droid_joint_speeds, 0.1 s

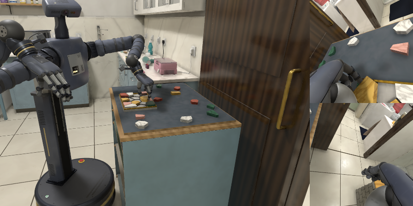R joints -28 75 71 115 87 -98 11, 367 -495 1098, 0 0 -100, 100 0 0, 96, tips 15 -12 123, 21 106 124, 4 106 125, -13 107 122, -28 104 102. L joints 102 36 -109 119 54 -59 74, 504 59 918, 2 0 -100, -92 38 -2, 30, tips 15 -15 124, 15 -74 126, 7 -45 62, -10 -43 56, -22 -42 51. Torso joints 640. Base. Camera 869 -1061 1334, -25 90 -36, 96 27 1

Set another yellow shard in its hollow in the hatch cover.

[-0.01, -0.02, -0.01, 0.01, -0.02, 0.02, -0.01, 0.00, 0.000, 0.000, 0.000, 0.000, 0.000, 0.000, 0.000, 0.000, 0.000, 0.000, 0.000, 0.000, 0.000, 0.000, 0.000, 0.24, 0.21, -0.34, -0.28, 1.00, 1.25, -2.09, 0.85, 0.000, 0.000, 0.000, 0.000, 0.000, 0.000, 0.000, 0.000, 0.000, 0.000, 0.000, 0.000, 0.000, 0.000, 0.000, 0.011, 0.000, 0.000, 0.00]
